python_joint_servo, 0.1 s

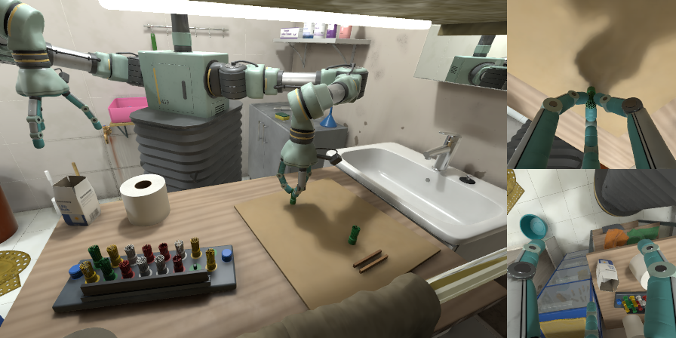R joints 105 25 -84 104 -116 123 128, 449 -81 202, 0 0 -100, 0 100 0, 142, tips 0 -82 147, 71 41 147, -71 41 147. L joints 80 105 -83 128 -122 104 20, 244 499 57, 0 0 -100, 87 50 0, 10, tips 0 12 146, 12 -6 146, -10 -7 146. Torso joints 265. Base. Camera 784 590 413, -81 -32 -48, -38 92 3
right.servo_j([1.833, 0.445, -1.463, 1.808, -2.027, 2.139, 2.229])
right.gripper.move(0.142)
right.move_thumb(0.000, -0.082, 0.147)
right.move_index(0.071, 0.041, 0.147)
right.move_middle(-0.071, 0.041, 0.147)
left.servo_j([1.390, 1.840, -1.441, 2.233, -2.134, 1.819, 0.344])
left.gripper.move(0.010)
left.move_thumb(0.000, 0.012, 0.146)
left.move_index(0.012, -0.006, 0.146)
left.move_middle(-0.010, -0.007, 0.146)
torso.move(0.265)
base.move(0.000, 0.000, 0.000)

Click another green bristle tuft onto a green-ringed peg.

right.servo_j([1.838, 0.444, -1.463, 1.804, -2.025, 2.143, 2.224])
left.servo_j([1.411, 1.821, -1.349, 2.224, -2.136, 1.952, 0.248])
left.gripper.move(0.018)
left.move_thumb(0.000, -0.010, 0.131)
left.move_index(-0.017, 0.010, 0.123)
left.move_middle(0.018, 0.011, 0.122)
torso.move(0.262)
